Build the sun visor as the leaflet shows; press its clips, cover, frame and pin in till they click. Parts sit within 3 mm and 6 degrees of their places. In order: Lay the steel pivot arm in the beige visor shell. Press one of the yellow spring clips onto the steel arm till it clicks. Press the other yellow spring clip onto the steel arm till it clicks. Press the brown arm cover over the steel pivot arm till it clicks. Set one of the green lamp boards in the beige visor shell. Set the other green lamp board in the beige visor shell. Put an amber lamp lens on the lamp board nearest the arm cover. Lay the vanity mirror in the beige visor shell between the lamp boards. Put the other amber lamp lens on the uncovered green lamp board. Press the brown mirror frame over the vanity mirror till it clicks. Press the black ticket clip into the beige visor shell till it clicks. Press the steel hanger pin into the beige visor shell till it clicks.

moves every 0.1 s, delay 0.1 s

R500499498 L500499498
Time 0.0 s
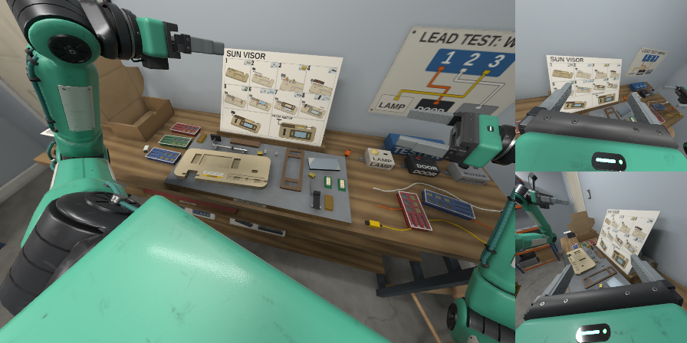C550 R583558329422516560561498579110e621625241 L475530358567529568573490432110e383588330 E531550

B498504504
B493514515
B486527529
B479539541
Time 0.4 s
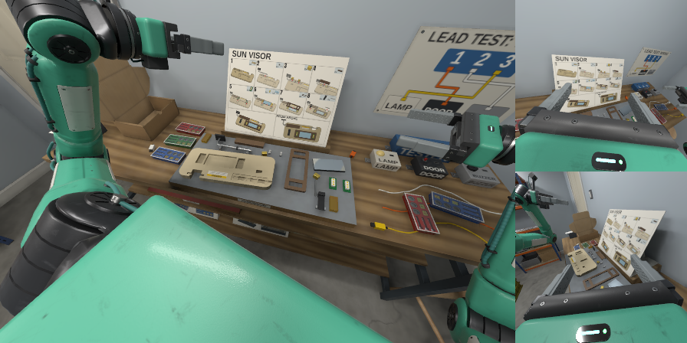C550 R583559329422515560561498579110e619625241 L474530357567530568573490433110e381588330 E530550

B473547550
B471551554
B471550554
R503500499 B474545550
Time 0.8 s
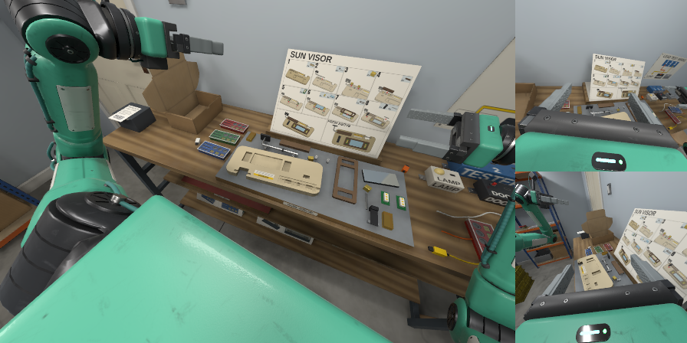C550 R583558329422516560561498579110e622625240 L474530357567529568573489432110e384588330 E531550

B479537541
B486526528
B493513515
hold
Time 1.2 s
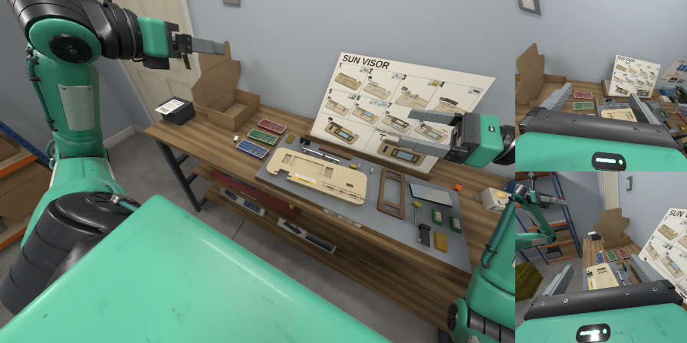C550 R584558329422516560561498579110e623625240 L475530357567529568573489432110e385587330 E531550

hold
hold
hold
hold
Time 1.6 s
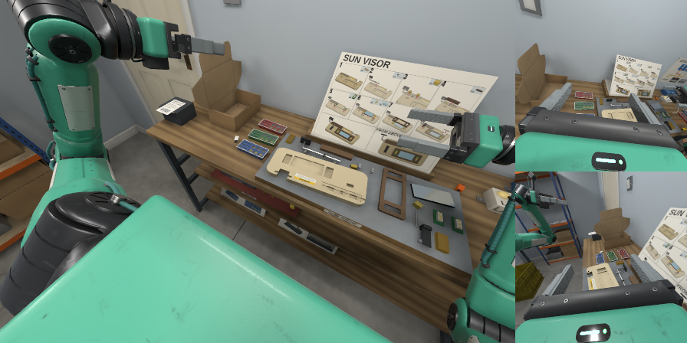C550 R583558329422516560561498579110e621625241 L474530358567529568573490432110e383588330 E531550

hold
hold
hold
hold
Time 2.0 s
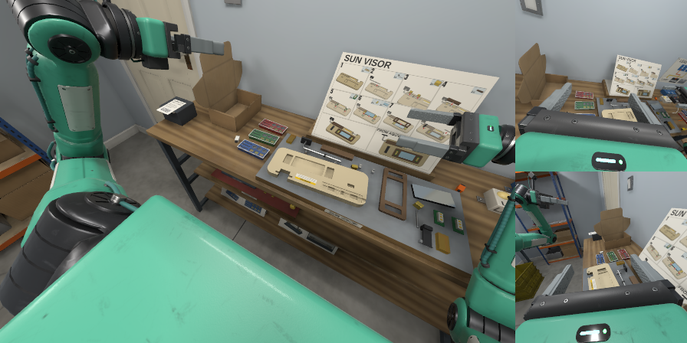C550 R583558329422516560561498579110e621625241 L474530358567529568573490432110e383588330 E531550

hold
R500495498e500496501 L500495498e500496500
R500487498e500488501 L500487498e500488500
R500480498e500481501 L500480498e500480500
R500477498e500478501 L500477498e499477500
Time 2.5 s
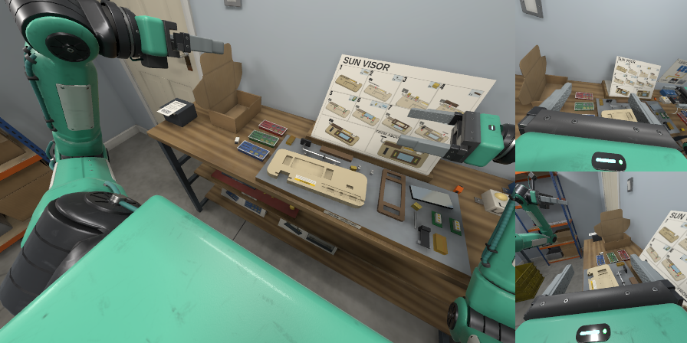C550 R583558329422516560561498579110e621624241 L474530357567529568573490432110e383588330 E531550

R501480499e500480500 L501479498e500480500
R501485499e499485499 L501485499e502487500
hold
hold
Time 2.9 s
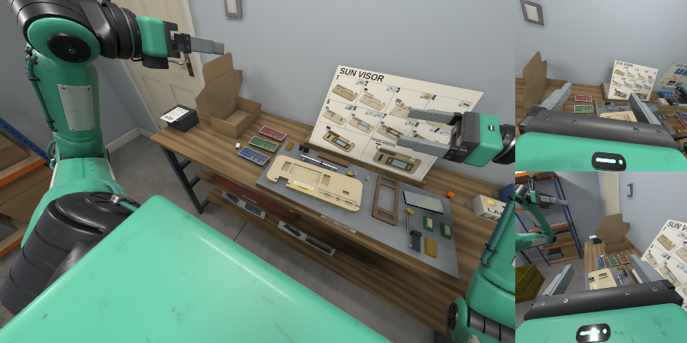C550 R583558329422516560561498579110e621625241 L475531358567529568573490432110e383589330 E531550

L500499498
hold
hold
E496500
E477499
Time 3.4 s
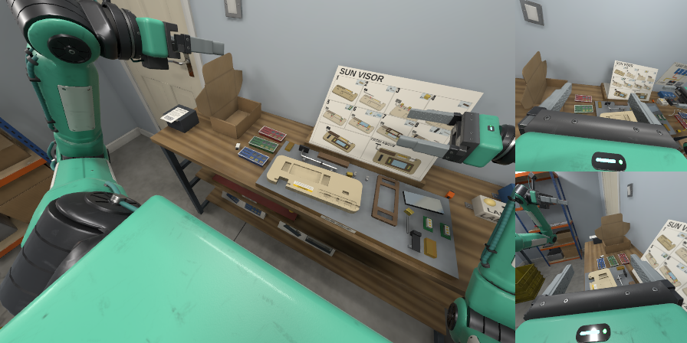C550 R583558329422516560561498579110e621625241 L474530357567529568573490432110e383588330 E531550

E445497
E411495
E387494
E379493
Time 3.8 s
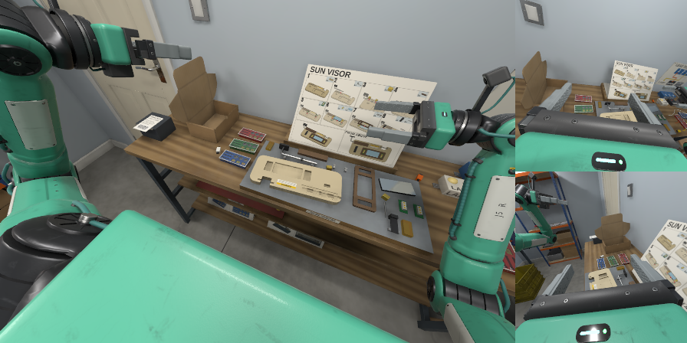C549 R556558346410516540540498592110e615625269 L444531347549529582587490452110e362589298 E516549

E388494
E416496
hold
hold
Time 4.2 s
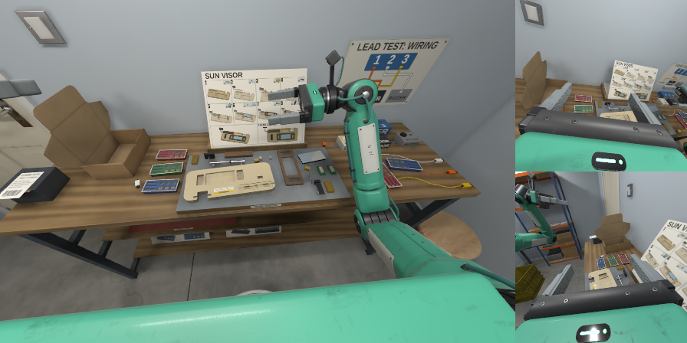C548 R500559357401516497496498600110e586625313 L398531309508529595599490495110e346589230 E491548

hold
hold
hold
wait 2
R511503501499504498500 L500500513498496500500
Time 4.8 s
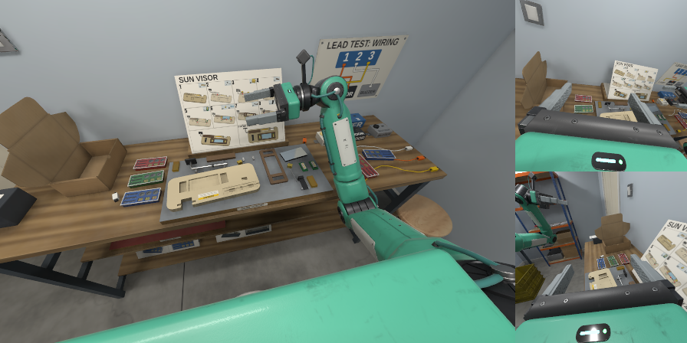C548 R494559357402516492492498600110e582626317 L395531305504529596599490499110e346589223 E488548

R520506503498508497500 L499502526497492500500
R522506504498508497500 L500503527497492500500
R519505503499507497500 L500503521497493500500e494464496
R516505503499507497500 L498504519497493500500e498484519
